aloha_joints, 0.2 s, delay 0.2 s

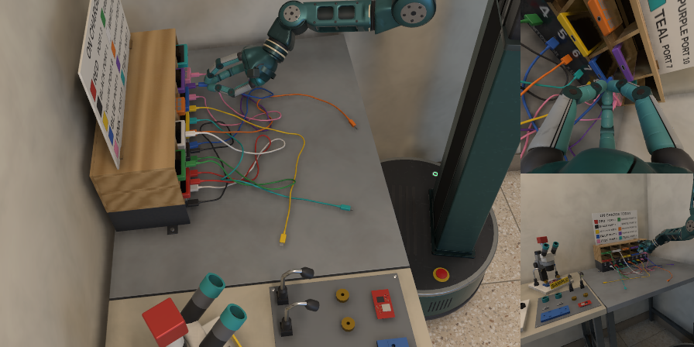R joints 1 0 85 53 -60 5, 556 100 135, 92 22 -34, 36 -80 47, 2, tips 0 -9 153, 8 4 152, -9 5 153. Torso joints 774. Base. Camera 245 1081 1058, 13 -61 -78, -99 -14 -6
[0.022, -0.004, 1.477, 0.932, -1.040, 0.089, 0.01, 0.000, -0.009, 0.153, 0.008, 0.004, 0.152, -0.009, 0.005, 0.153, 0.774, 0.000, 0.000, 0.000]

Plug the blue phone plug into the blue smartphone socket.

[0.022, -0.012, 1.517, 0.917, -1.060, 0.119, 0.00, 0.000, -0.002, 0.150, 0.008, 0.004, 0.152, -0.001, 0.000, 0.149, 0.745, 0.000, 0.000, 0.000]
